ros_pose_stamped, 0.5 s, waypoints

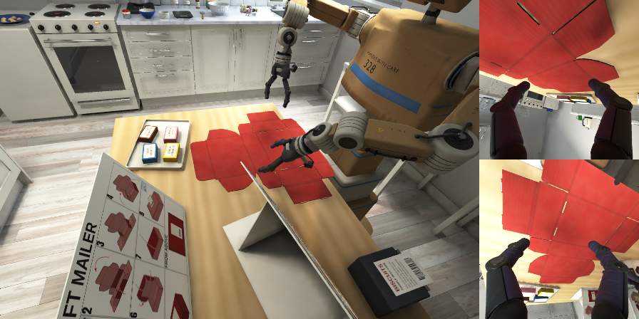R 437 -144 985, 9 21 -97, -28 94 17, 98, tips 0 -57 146, 0 57 147. L 565 116 919, 39 -55 -74, 66 73 -19, 97, tips 0 57 146, 0 -57 147. Base. Camera 859 628 1465, -25 -67 -70, -96 28 6
right_pose: {position: {x: 0.4371, y: -0.1438, z: 0.9850}, orientation: {x: -0.137, y: 0.984, z: 0.097, w: 0.061}}
right_gripper: {position: 0.0978}
right_thumb: {thumb_x: 0.0000, thumb_y: -0.0571, thumb_z: 0.1463}
right_index: {index_x: 0.0000, index_y: 0.0574, index_z: 0.1469}
left_pose: {position: {x: 0.5654, y: 0.1163, z: 0.9185}, orientation: {x: 0.305, y: 0.882, z: -0.209, w: 0.291}}
left_gripper: {position: 0.0975}
left_thumb: {thumb_x: 0.0000, thumb_y: 0.0570, thumb_z: 0.1465}
left_index: {index_x: 0.0000, index_y: -0.0571, index_z: 0.1470}
base: {forward: 0.0000, left: 0.0000, turn_left: 0.000}

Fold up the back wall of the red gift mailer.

right_pose: {position: {x: 0.4916, y: -0.1371, z: 0.9578}, orientation: {x: -0.258, y: 0.938, z: 0.176, w: 0.148}}
right_gripper: {position: 0.0903}
right_thumb: {thumb_x: 0.0000, thumb_y: -0.0549, thumb_z: 0.1461}
right_index: {index_x: 0.0000, index_y: 0.0537, index_z: 0.1463}
left_pose: {position: {x: 0.5654, y: 0.1164, z: 0.9081}, orientation: {x: 0.304, y: 0.883, z: -0.209, w: 0.291}}
left_gripper: {position: 0.0895}
left_thumb: {thumb_x: 0.0000, thumb_y: 0.0552, thumb_z: 0.1461}
left_index: {index_x: 0.0000, index_y: -0.0546, index_z: 0.1462}
